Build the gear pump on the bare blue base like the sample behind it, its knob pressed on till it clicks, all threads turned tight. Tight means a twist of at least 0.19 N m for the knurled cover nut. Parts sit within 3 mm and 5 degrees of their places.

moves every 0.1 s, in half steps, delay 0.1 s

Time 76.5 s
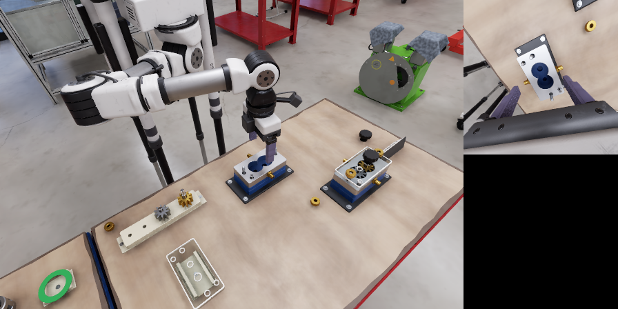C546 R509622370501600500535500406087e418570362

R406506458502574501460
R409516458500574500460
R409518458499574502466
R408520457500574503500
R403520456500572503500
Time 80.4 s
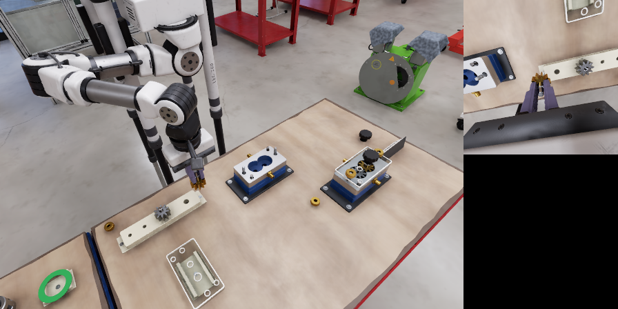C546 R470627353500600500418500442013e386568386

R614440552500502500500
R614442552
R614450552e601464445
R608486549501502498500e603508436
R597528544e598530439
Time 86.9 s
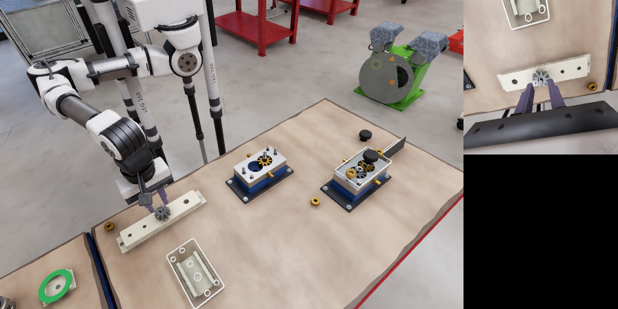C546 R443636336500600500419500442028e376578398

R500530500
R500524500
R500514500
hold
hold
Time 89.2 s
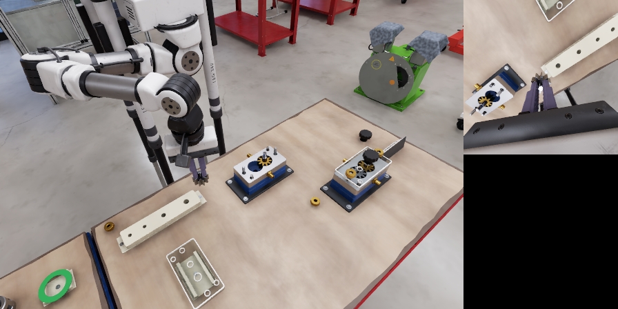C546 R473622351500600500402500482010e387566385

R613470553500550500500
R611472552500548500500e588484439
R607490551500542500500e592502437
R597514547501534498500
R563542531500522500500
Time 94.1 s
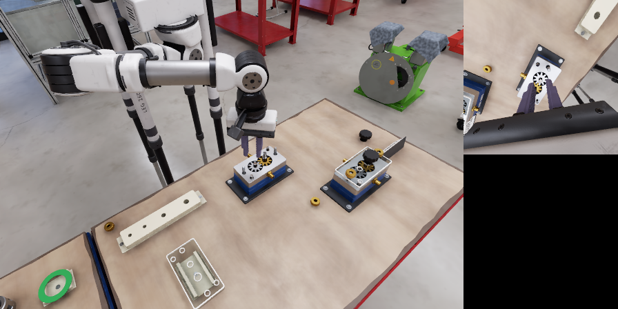C546 R504619362500600500402500519022e414557367

R438520388500456500540
R437540387500454500540
R437548387500452500540
R437550387500452500500
R437550387498452499500
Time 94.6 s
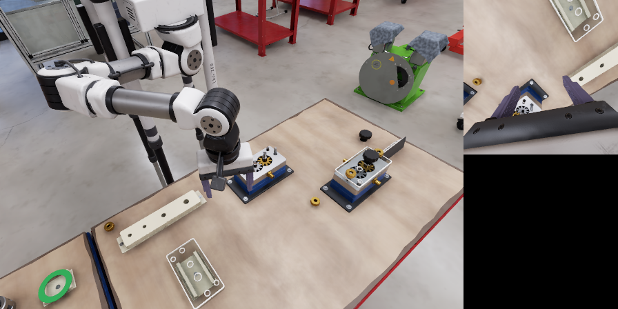C546 R488624334500600501402500480092e404567369

R437550387497454500500
R437550387497458500500
R443548395497464500500
R450548411498472499500
R463544433499480502500
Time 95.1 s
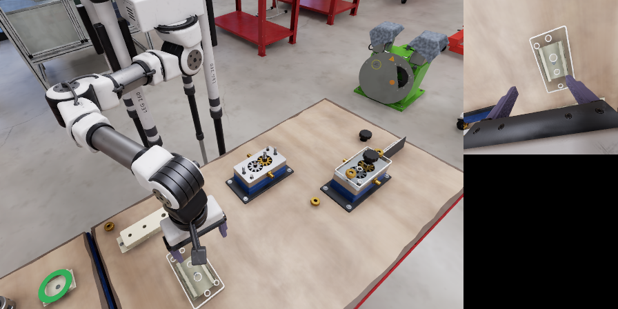C546 R472636307500600501415501447096e404577368

R479536460499490502500
R495524482
R500512494
hold
hold
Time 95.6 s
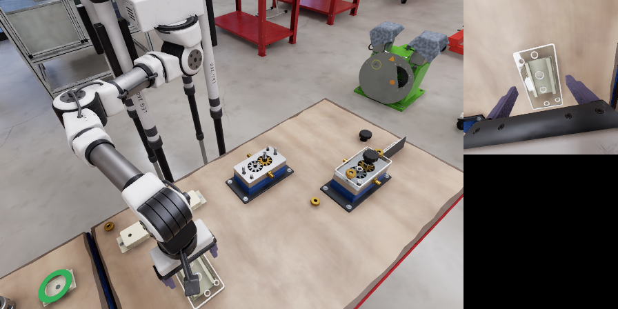C546 R468643299500600500419500441096e407582366

hold
R499514502
R499528502
R499532502
R500524500
R500514500
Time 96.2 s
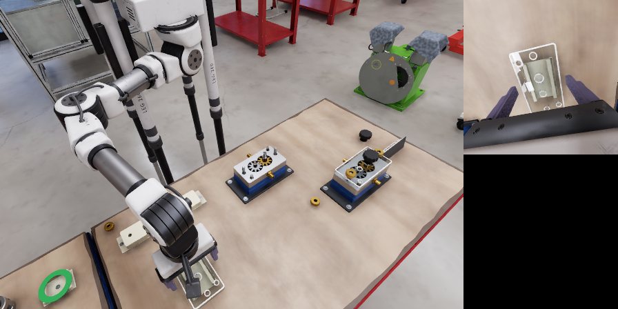C546 R468648300500600500419500441096e406584366

hold
hold
R500500500500500500460
R500500500500500500460
R500500500500500500460
R500500500500500500460
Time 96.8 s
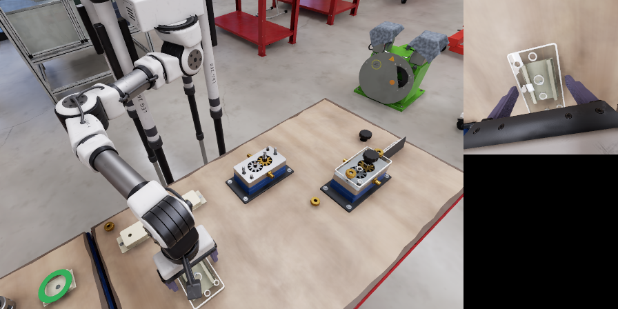C546 R468649300500600500419500441086e406584366

R500500500500500500460
R500500500500500500490
R500500500500500500490
R500500500500500500490
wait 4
R505474507500494500500
R511448518500484500500e492484506
R527430545498470499500e485474511
R543434575500456500500
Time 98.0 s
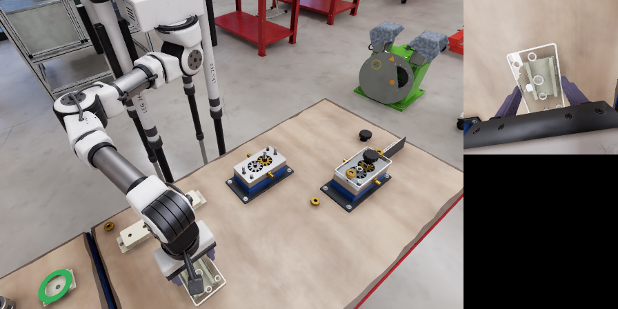C546 R469644301500600500422500438076e406583366

R556446597500442500500
R562458605501432498500
R563466608501428498500
R561468604503426500500
R559470602502426501500
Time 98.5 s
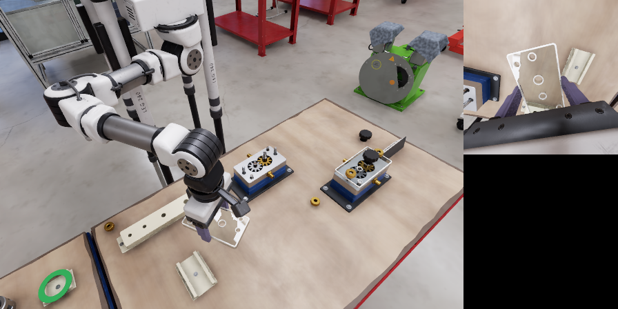C546 R483632324500600499461499408076e403576368

R559470602500424500500
R562468605501424498500
R564468606501426498500
R564470609501432498500
R561478606500440500500
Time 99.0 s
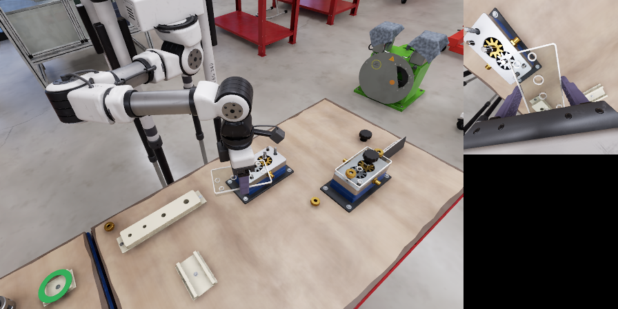C546 R498624350500600500526500403076e409573366

R553496591502454501500
R542516568503468500500
R522524538501484498500
R508524515
R502514501
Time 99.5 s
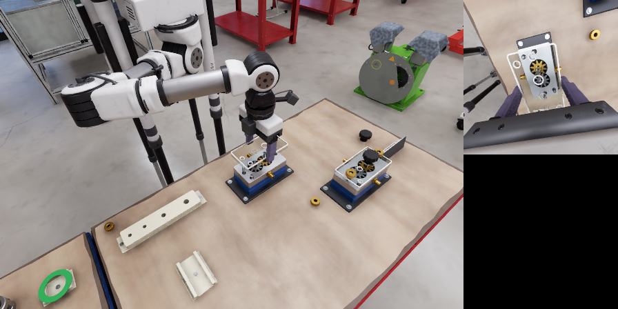C546 R510624370500600500559500419076e420572360

hold
hold
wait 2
R500502500
R500504500499500502500
R500508500
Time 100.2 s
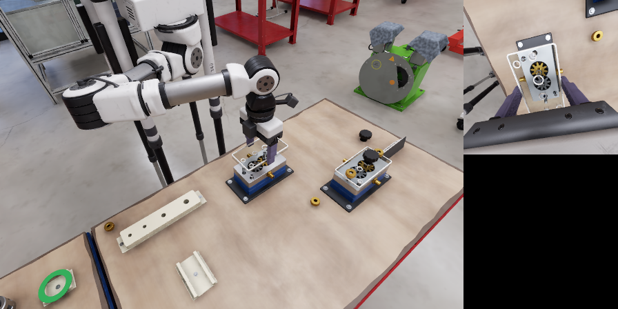C546 R510626370500600500559500419076e420573360

R500508500
R500510500
R497510500
R499510502
R500510500
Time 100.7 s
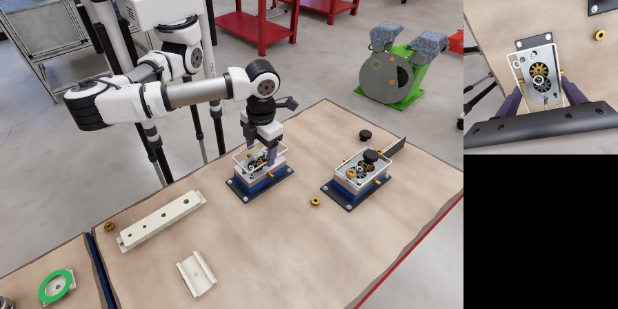C546 R510629370500600499559500419076e420574360

R500510500
R500510500
R500510500
R500510500e501514498
R500510500
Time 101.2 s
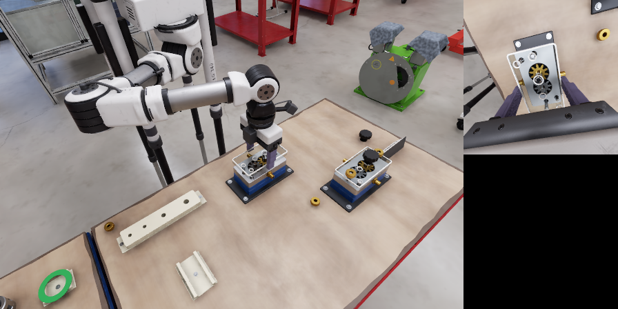C546 R510632370499600499559500419076e420575360

R500510500
R500508500
R500510500
R500510500
R500510500
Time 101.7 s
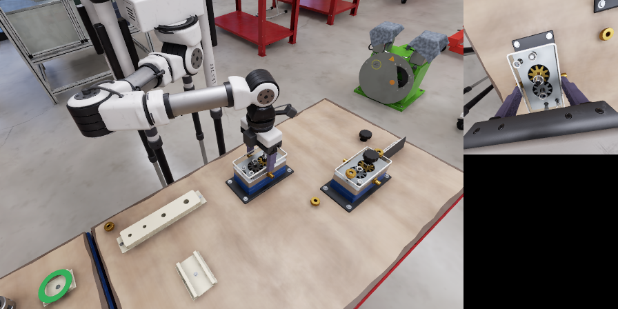C546 R510634370500600499559500419076e420578359

R500510500
R500510500
hold
hold
R500502500
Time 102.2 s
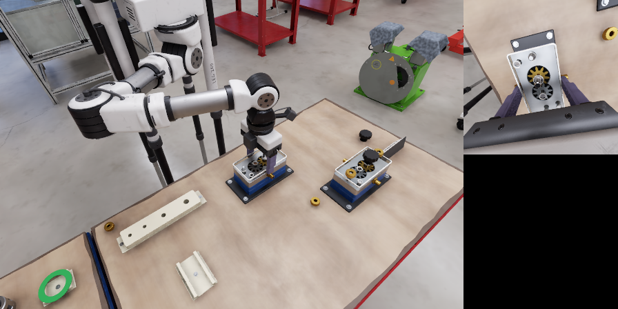C546 R510636370499600499559500419076e420579359

R500502500500500500511
hold
hold
hold
R500500500
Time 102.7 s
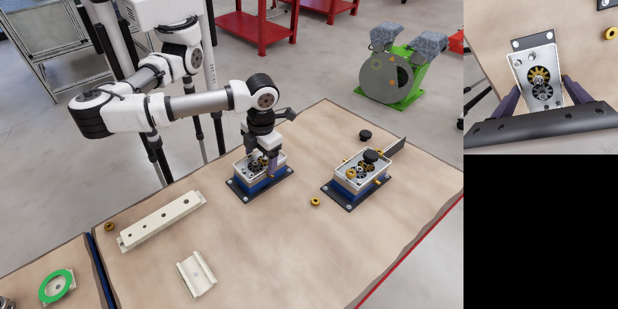C546 R510637370499600499559500419087e420579359

hold
R500494500
R500474500500498500500
R498448499
R488418495500492500500
R474402490500488500460
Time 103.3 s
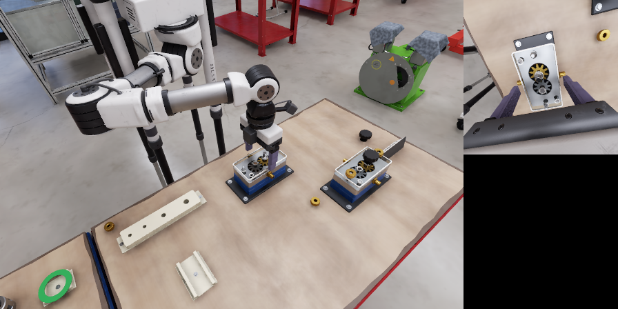C546 R510630370500600499560500420087e420576360

R442416478500482500460
R411446465500478500460e413482549
R389488457503474500500e393492566
R383518454502474501465
R382536456500472500500
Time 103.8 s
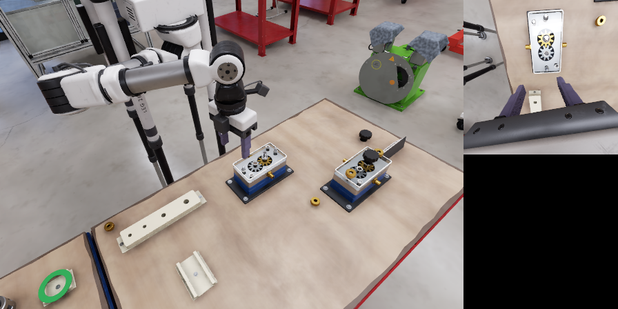C546 R490616362500600500573500432057e404570369

R382538456500470500500e409548574
R382538456500468500500e415518585
R382536456500468500500e429510584
R381536454500468500500e438522581
R382538453500468500500
